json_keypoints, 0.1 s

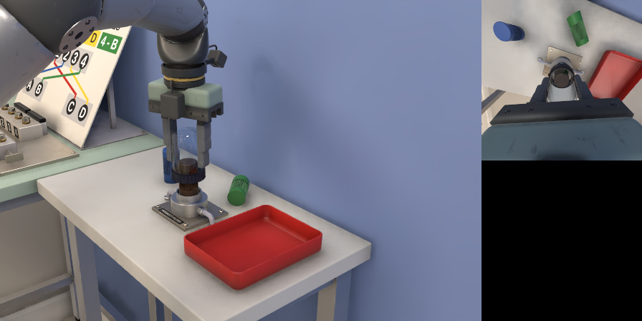R 602 114 104, 0 0 -100, 37 -93 0, 49. Camera 130 -588 444, 59 71 -38, 77 -64 0
{"arm": {"points": [601.4, 114.0, 223.9, 588.9, 146.2, 103.8, 614.9, 81.8, 104.0]}}

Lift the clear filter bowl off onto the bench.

{"arm": {"points": [599.7, 117.1, 261.8, 589.0, 144.7, 141.7, 611.0, 89.6, 141.8]}}
